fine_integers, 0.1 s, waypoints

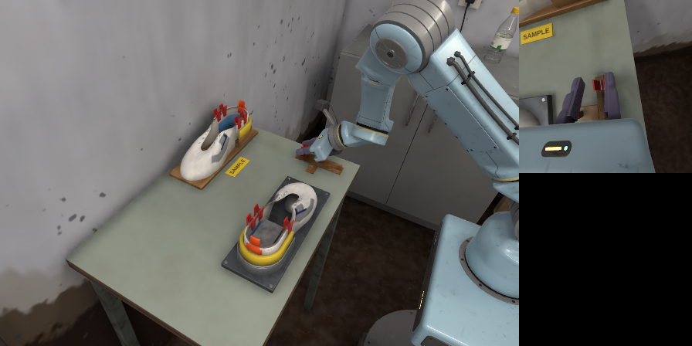R 568 -135 40, 81 0 -59, 0 -100 0, 32. Camera 325 630 638, 33 -66 -67, -87 -49 5
56786,-13491,4005,-27997,-15,-14189,3170

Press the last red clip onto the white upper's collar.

56866,-13607,4120,-27998,-12,-14187,3170
